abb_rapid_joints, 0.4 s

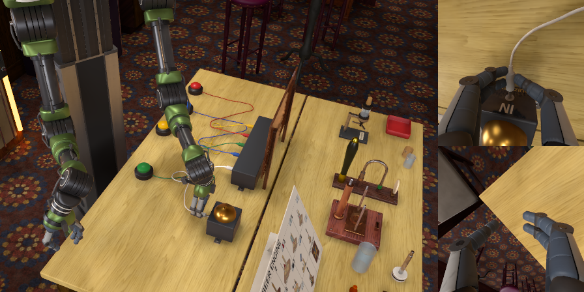R joints 14 9 99 -39 -94 -112, 502 -399 122, 0 0 -100, 0 100 0, 40, tips 0 -29 145, 12 28 147, -12 28 147. L joints -19 29 58 -20 -107 -46, 598 55 47, 10 -18 -98, -44 87 -21, 8, tips 0 12 143, 12 -13 145, -12 -13 145. Torso joints 681. Base. Camera 1408 -619 1277, -56 51 -65, 63 77 7
T_ROB_R: MoveAbsJ [14.3,8.8,99.0,-38.6,-94.5,-111.9], vmax, fine, tool0;
T_ROB_R: g_MoveTo 39.7;
T_ROB_R: Set_thumb [0.0,-28.9,145.5];
T_ROB_R: Set_index [11.5,27.9,146.7];
T_ROB_R: Set_middle [-11.5,27.9,146.7];
T_ROB_L: MoveAbsJ [-19.5,29.3,58.2,-20.1,-107.0,-46.4], vmax, fine, tool0;
T_ROB_L: g_MoveTo 7.9;
T_ROB_L: Set_thumb [0.0,12.1,143.1];
T_ROB_L: Set_index [11.5,-12.7,145.0];
T_ROB_L: Set_middle [-11.5,-13.0,144.9];
Set_torso [680.8];
Set_base [0.0,0.0,0.0];

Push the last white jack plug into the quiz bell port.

T_ROB_R: MoveAbsJ [14.2,9.0,98.7,-38.7,-94.5,-111.8], vmax, fine, tool0;
T_ROB_R: g_MoveTo 40.0;
T_ROB_R: Set_thumb [0.0,-29.0,145.0];
T_ROB_R: Set_index [11.5,28.0,146.2];
T_ROB_R: Set_middle [-11.5,28.0,146.2];
T_ROB_L: MoveAbsJ [-17.0,33.9,50.3,-20.5,-103.2,-47.6], vmax, fine, tool0;
T_ROB_L: g_MoveTo 0.0;
T_ROB_L: Set_thumb [0.0,-13.8,128.9];
T_ROB_L: Set_index [11.5,11.8,132.1];
T_ROB_L: Set_middle [-11.5,10.5,133.0];
Set_base [-0.2,-0.2,0.0];
